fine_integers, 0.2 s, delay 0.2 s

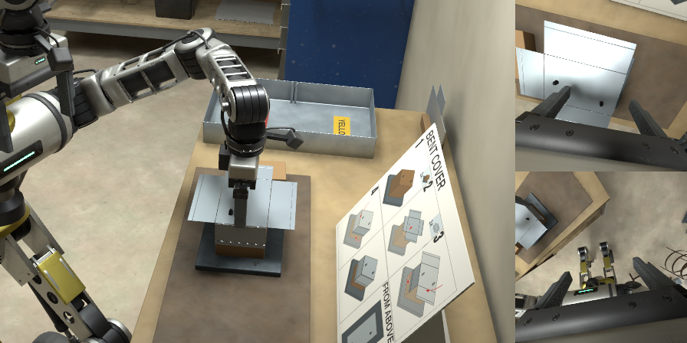R 318 -124 374, 0 0 -100, 0 -100 0, 110. L 498 165 133, -3 6 -100, 43 -90 -7, 106. Base. Camera 994 -711 891, -39 73 -57, 86 50 5
31833,-12421,37408,-31406,2,1,11000,49764,16465,13309,-29998,-6872,259,10566,0,0,0

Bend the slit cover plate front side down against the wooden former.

31815,-12393,37399,-31414,2,-5,11000,46856,22577,13665,-30656,-7035,78,10566,-6,3,6
